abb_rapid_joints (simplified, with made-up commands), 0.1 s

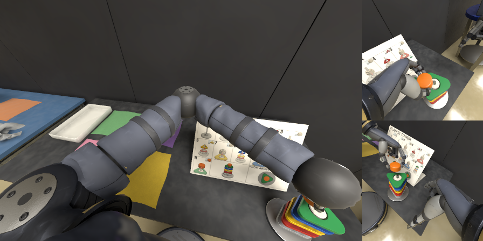R joints 79 96 -71 99 128 -76 -29, 398 -433 242, -20 28 -94, 80 59 0, 72, tips 15 -12 123, 16 106 124, 6 43 74, -10 40 66, -22 39 60. L joints 92 -4 -89 108 49 -80 118, 398 -222 215, -4 -44 -90, -100 10 0, 41, tips 16 -18 124, 23 -74 125, 6 -73 125, -10 -43 56, -22 -42 51. Torso joints 687. Base. Head 30 42. Camera 123 41 585, 64 37 -67, 50 -87 0
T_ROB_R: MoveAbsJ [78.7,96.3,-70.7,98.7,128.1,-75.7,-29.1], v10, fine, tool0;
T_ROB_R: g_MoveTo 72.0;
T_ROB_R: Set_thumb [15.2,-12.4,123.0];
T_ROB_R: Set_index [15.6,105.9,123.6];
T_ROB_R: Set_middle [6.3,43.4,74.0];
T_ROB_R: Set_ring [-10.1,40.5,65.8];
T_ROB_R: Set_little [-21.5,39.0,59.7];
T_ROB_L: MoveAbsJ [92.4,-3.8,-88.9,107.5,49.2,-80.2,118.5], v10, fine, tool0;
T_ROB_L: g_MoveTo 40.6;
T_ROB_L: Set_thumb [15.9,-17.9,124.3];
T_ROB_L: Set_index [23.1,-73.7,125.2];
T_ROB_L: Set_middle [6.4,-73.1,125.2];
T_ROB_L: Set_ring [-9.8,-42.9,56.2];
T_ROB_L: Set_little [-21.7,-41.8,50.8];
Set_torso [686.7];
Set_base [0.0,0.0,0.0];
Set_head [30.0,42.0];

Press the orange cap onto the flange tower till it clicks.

T_ROB_R: g_MoveTo 72.2;
T_ROB_R: Set_thumb [15.0,-12.3,123.0];
T_ROB_R: Set_index [15.2,106.5,123.6];
T_ROB_R: Set_middle [6.3,43.7,73.3];
T_ROB_R: Set_ring [-10.2,40.5,65.9];
T_ROB_R: Set_little [-20.9,39.1,59.2];
T_ROB_L: g_MoveTo 25.7;
T_ROB_L: Set_thumb [17.7,-41.0,119.2];
T_ROB_L: Set_index [21.7,-61.7,122.5];
T_ROB_L: Set_middle [6.8,-61.3,121.2];
T_ROB_L: Set_ring [-9.9,-43.2,56.1];
T_ROB_L: Set_little [-21.3,-41.8,50.7];
Set_base [-0.2,0.0,0.0];
